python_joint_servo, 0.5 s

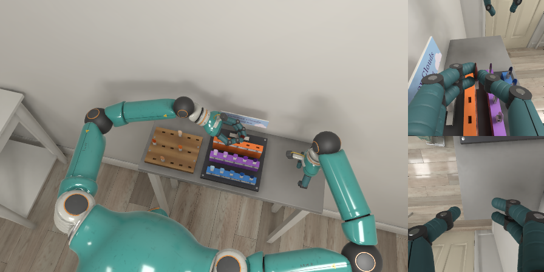R joints 110 95 -73 104 108 -97 30, 454 -371 179, 1 0 -100, 99 11 1, 44, tips 0 -31 145, 12 30 146, -12 31 147. L joints 94 43 -56 96 -79 42 -117, 519 -135 176, 8 -88 -47, -99 -3 -12, 1, tips 0 9 145, 12 -8 147, -12 -9 146. Torso joints 425. Base. Camera -31 -174 1198, 44 14 -89, 34 -94 2
right.servo_j([1.923, 1.664, -1.274, 1.819, 1.881, -1.699, 0.516])
right.gripper.move(0.044)
right.move_thumb(0.000, -0.031, 0.145)
right.move_index(0.012, 0.030, 0.146)
right.move_middle(-0.012, 0.031, 0.147)
left.servo_j([1.645, 0.746, -0.986, 1.673, -1.384, 0.741, -2.047])
left.gripper.move(0.001)
left.move_thumb(0.000, 0.009, 0.145)
left.move_index(0.012, -0.008, 0.147)
left.move_middle(-0.012, -0.009, 0.146)
torso.move(0.425)
base.move(0.000, 0.000, 0.000)

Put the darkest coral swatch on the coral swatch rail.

right.servo_j([1.923, 1.664, -1.274, 1.819, 1.882, -1.698, 0.515])
right.gripper.move(0.045)
left.servo_j([1.655, 0.524, -1.033, 1.418, -1.421, 0.700, -2.150])
left.gripper.move(0.000)
left.move_thumb(0.000, 0.003, 0.142)
left.move_index(0.012, -0.003, 0.145)
left.move_middle(-0.012, -0.004, 0.144)
